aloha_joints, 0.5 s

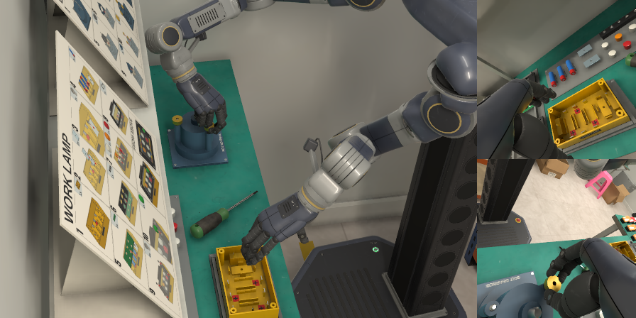R joints 40 69 -82 70 104 -97 -100, 455 -174 890, 0 0 -100, -64 77 0, 14, tips 15 32 123, 25 62 125, 6 61 124, -9 40 60, -21 40 55. L joints -49 39 77 125 -18 -100 -44, 426 247 939, 0 0 -100, -100 0 0, 96, tips 15 12 123, 21 -106 124, 4 -106 125, -13 -107 122, -28 -104 102. Torso joints 582. Base. Camera 794 1168 2146, -21 -68 -70, -96 27 3
[-0.861, 0.685, 1.337, 2.181, -0.308, -1.743, -0.764, 1.00, 0.015, 0.012, 0.123, 0.021, -0.106, 0.124, 0.004, -0.106, 0.125, -0.013, -0.107, 0.122, -0.028, -0.104, 0.102, 0.707, 1.205, -1.433, 1.214, 1.814, -1.695, -1.746, 0.15, 0.015, 0.032, 0.123, 0.025, 0.062, 0.125, 0.006, 0.061, 0.124, -0.009, 0.040, 0.060, -0.021, 0.040, 0.055, 0.582, 0.000, 0.000, 0.000]

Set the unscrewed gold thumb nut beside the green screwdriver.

[-0.860, 0.685, 1.337, 2.181, -0.308, -1.743, -0.764, 1.00, 0.015, 0.012, 0.123, 0.021, -0.106, 0.124, 0.004, -0.106, 0.125, -0.013, -0.107, 0.122, -0.028, -0.104, 0.102, 0.711, 1.228, -1.405, 1.237, 1.832, -1.718, -1.706, 0.01, 0.016, 0.044, 0.119, 0.022, 0.054, 0.123, 0.006, 0.057, 0.122, -0.010, 0.041, 0.057, -0.021, 0.041, 0.052, 0.582, 0.000, 0.000, 0.000]
